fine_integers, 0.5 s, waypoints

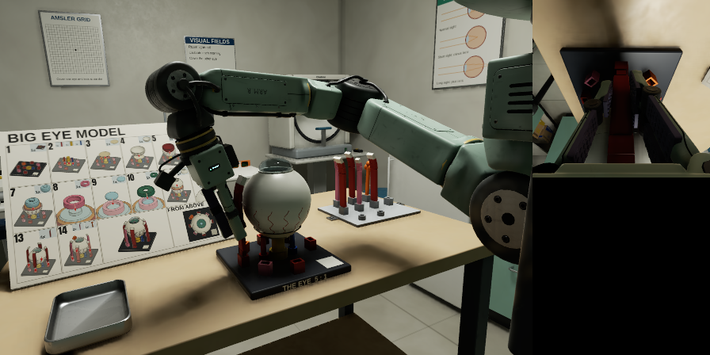R 484 331 89, 6 -32 -94, 98 18 0, 21. Base. Camera -59 412 282, 95 -25 -20, -26 -96 -4
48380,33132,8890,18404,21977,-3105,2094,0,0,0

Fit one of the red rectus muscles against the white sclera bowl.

48392,33008,7926,18485,22099,-3023,1333,0,7,-1
